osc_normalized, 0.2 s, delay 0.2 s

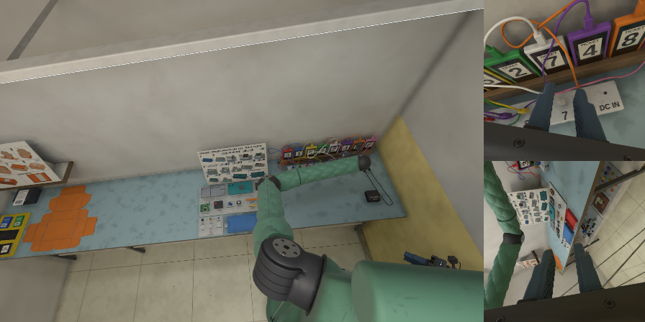R 381 -235 293, 19 88 -43, -21 -39 -90, 24. L 878 105 185, 60 34 -73, 12 -93 -34, 24. Base. Camera 3 235 1422, 42 30 -85, 42 -90 -11

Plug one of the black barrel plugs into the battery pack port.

[-0.001, -0.002, 0.000, 0.000, 0.000, 0.000, 0.56, 0.001, -0.160, -0.047, 0.285, 0.212, -0.352, 0.56, 0.000, 0.000, 0.000]
